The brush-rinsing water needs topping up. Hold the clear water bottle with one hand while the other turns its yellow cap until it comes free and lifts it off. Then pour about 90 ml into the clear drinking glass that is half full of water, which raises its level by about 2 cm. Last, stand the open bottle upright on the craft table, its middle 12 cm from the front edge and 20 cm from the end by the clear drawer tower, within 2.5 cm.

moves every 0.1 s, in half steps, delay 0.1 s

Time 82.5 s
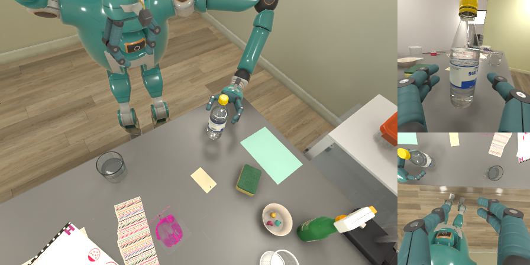C555 R469576357501600500426501433049t500466646i512533647m488533647e397533374 L533650372457500410410500543087t500552646i512447646m488447646e571590468

L486500469i500505500m500505500
L491500483i500505500m500505500
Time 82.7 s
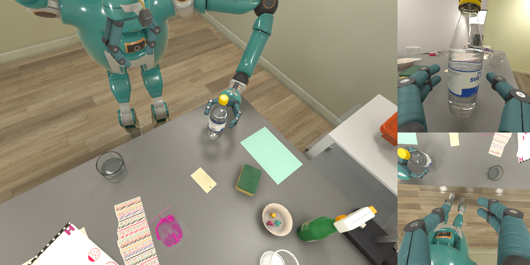C555 R469576357501600500426501433049t500466646i512533647m488533647e397533374 L531650368457500410410500543084t500552646i512450646m488450646e571591466

L494500491t500498500i500505500m500505500
L498500496t500497500i500505500m500505500
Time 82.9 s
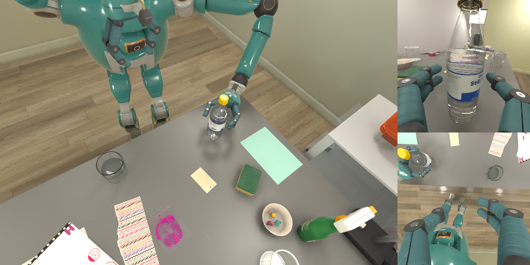C555 R469576357501600500426501433049t500466646i512533647m488533647e397533374 L531650367457500410410500543081t500551646i512453646m488453646e571592465

Lt500496500i500505500m500505500
Lt500496500i500505500m500505500
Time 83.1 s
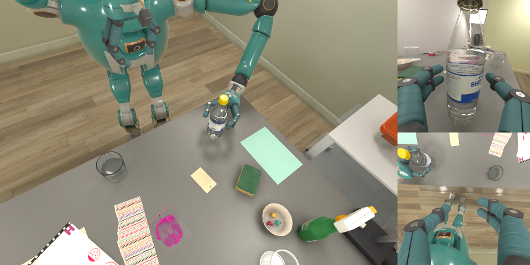C555 R469576357501600500426501433049t500466646i512533647m488533647e397533374 L531650367457500410410500543076t500549646i512456646m488456646e571592465

Lt500496500i500505500m500505500
L500500500t500497500i500505500m500505500
